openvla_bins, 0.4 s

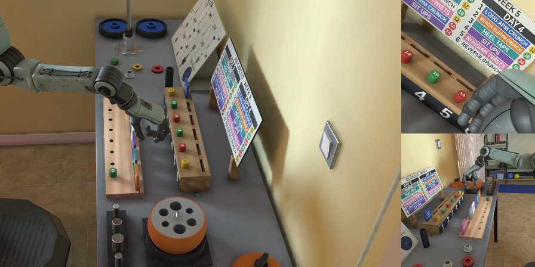R -166 9 1705, -9 77 63, 98 -4 18, 25, tips 19 34 148, 31 78 150, 8 78 149, -14 48 79. Base. Camera 1254, 8 -77 -63

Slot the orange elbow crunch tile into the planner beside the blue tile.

106 181 91 129 130 129 57 128 128 128 128 128 128 128 128 128 128 128 128 128 128 128
